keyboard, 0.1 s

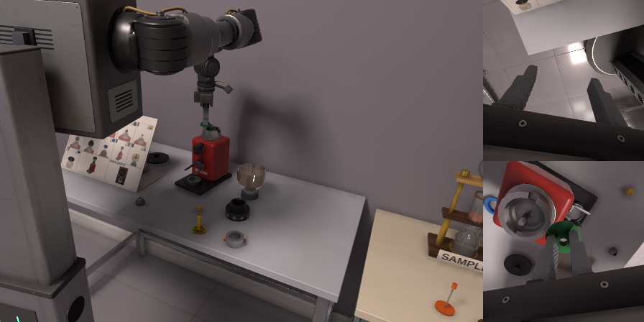R -113 425 1272, 0 100 -1, 13 -1 -99, 16. L -663 357 1191, 0 100 0, 60 0 -80, 66. Base. Camera 703, 3 42 91, 100 -6 0

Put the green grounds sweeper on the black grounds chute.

R> d5 w14 e1 x16
